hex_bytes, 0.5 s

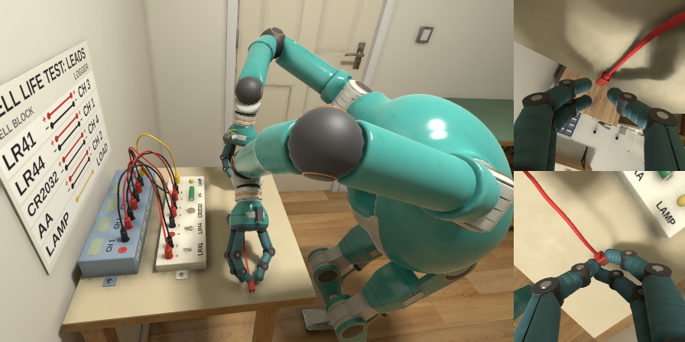R -20 462 687, -8 98 -17, -88 1 47, 0, tips 0 -7 144, 12 14 147, -12 0 144. L 32 494 368, 11 66 -74, 85 32 41, 17, tips 0 18 145, 12 -17 146, -12 -16 146. Base. Camera 526, 5 55 83, 100 -8 0

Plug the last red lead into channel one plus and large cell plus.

800800800800800800FFF80080080080080080080080080086B83687D800800800DB18008137FF800800800800800800800800800
